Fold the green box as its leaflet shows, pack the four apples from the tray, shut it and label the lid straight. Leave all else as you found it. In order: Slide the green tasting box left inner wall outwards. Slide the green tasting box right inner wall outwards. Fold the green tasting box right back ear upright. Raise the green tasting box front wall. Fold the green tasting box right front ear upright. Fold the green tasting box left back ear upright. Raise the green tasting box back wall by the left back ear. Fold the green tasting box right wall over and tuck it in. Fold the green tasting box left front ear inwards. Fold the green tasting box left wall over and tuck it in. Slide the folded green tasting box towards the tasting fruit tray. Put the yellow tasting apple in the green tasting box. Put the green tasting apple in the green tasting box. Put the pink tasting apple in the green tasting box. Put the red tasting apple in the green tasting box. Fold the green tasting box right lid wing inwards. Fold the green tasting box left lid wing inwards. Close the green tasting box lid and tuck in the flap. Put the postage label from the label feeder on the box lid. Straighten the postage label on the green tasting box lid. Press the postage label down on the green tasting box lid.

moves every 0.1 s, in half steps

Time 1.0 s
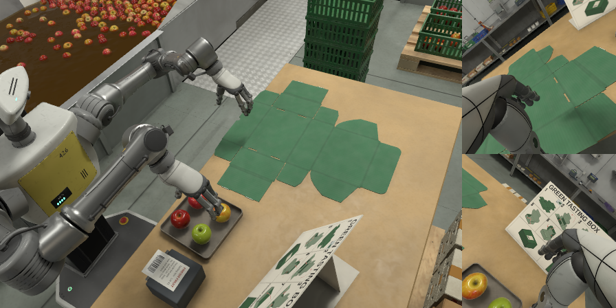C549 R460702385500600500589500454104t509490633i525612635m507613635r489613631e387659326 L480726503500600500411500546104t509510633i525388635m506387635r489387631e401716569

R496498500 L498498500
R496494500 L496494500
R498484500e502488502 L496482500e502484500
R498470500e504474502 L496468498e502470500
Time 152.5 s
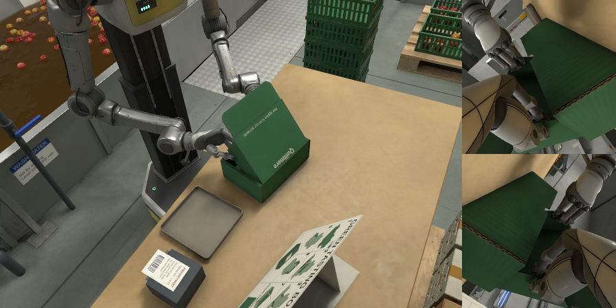C549 R482724442568495426573494568000t517541634i524554635m506556634r489556630e353700496 L518724481577495436564506577000t517460633i523447635m506446634r488446629e462701609

Rt502531485 L498500502498500496500t500470486
Rt501531485 Lt500470486
Rt501531485 Lt499470486
Rt501531485 Lt499470486
R498498502t501531485 Lt499470486m500504498
Rt500521492i497486494m500497499 Lt499470486
R498498500t500505499i499497499m500499500r500499500 Lt499470486
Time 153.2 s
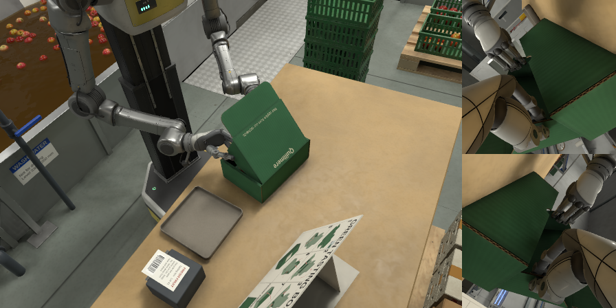C549 R482724442568494426573494568000t517541634i523554635m506556634r488556630e353700496 L518724481577493436564506577000t517460633i523447635m506446634r488446629e463701609

R492498503t500499500i501500500m500501500r500501500 Lt499470486
R476500516i501501500 Lt499470486
R461500530t500500499i501501500m500501500r500502500 Lt499471486
R444496539504502502500i500502500m500502500r500502500 Lt499471486
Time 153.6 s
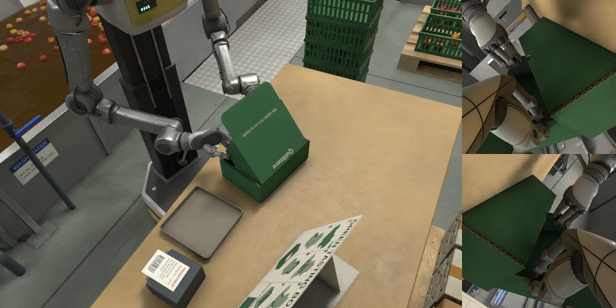C549 R477724445567494426573495568002t516538634i524555636m506557634r488557630e349700498 L518724481577494436564506577000t517460633i523447635m506446634r488446629e463701609

R441486530509504507500t500498499i500504500m500504500r500504500 Lt498471487
R454470497517506514500t499494500i500510500m500508500r500508500 Lt498471487
R472456463524506518500t499491501i501513500m500511501r500510501 Lt498471487
R481448444530508521500t498490501i501514500m500512501r500511501 Lt498471487m500504498
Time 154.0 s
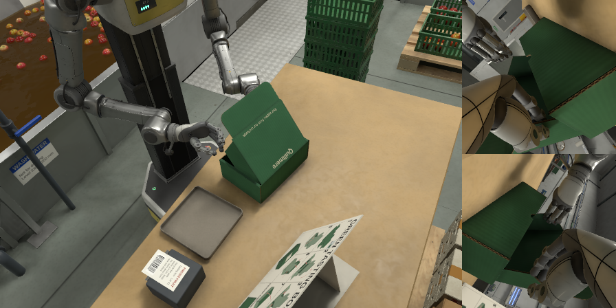C549 R468719445565509424576494564016t516533634i524565635m506565635r488565630e339696501 L518724481577493436564506577000t517460633i523448635m506446634r488445629e463701609

R484446442530510523500t498490500i501512500m500512500r500512501 Lt498471487
R485444444530510521500t498489500i500511500m500512500r500512500 Lt498471487
R489444449530510521500t498489500i500511500m500511500r500512500e506494440 Lt498471487
R497444451530510519500t498489500i500511500m500511500r500512500e520496440 Lt498471487
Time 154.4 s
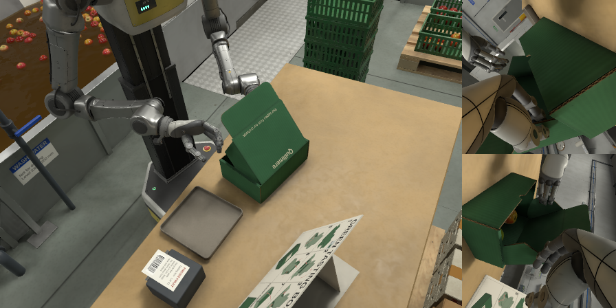C549 R465709433556535425582493557044t513520634i525580635m506580635r488580631e337695489 L518724481577493436564506577000t517460633i523448635m507446634r488445629e463701609

R502446458532512517500t498489500i500511500m500511500r500511500e532500437 Lt498471487r500501500
R510448465533514515500t498489499i500511500m500511500r500511500e544502438 Lt497471487
R515448469533514515500t498489499i500511500m500511500r500511500e556504441 Lt497471487m499503498r500502499
R520446476533514511500t498489500i500511500m500511500r500511500 Lt497471487
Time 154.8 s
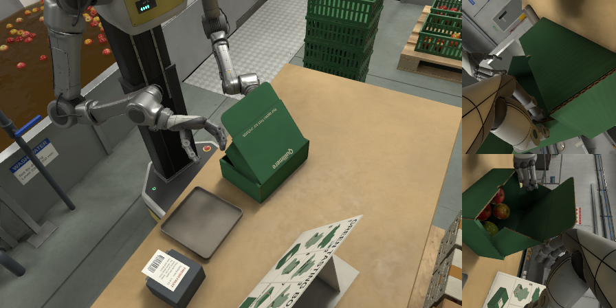C549 R466699425544558431587490548072t511506634i525595636m506594635r488595631e346695476 L518724481577494436564505577000t517460633i523447635m506446634r488446629e463701609

R528448483533516509500t498489500i500510500m500511500r500511500 Lt497471487m500503498
R533448489533518507500t498490500i500510500m500511500r500510500 Lt497471487
R539450494533518507500t499492499i500509500m500510500r500510500 Lt497471487
R541452496534518505500t499495499i500504500m500507500r500507500 Lt497471487
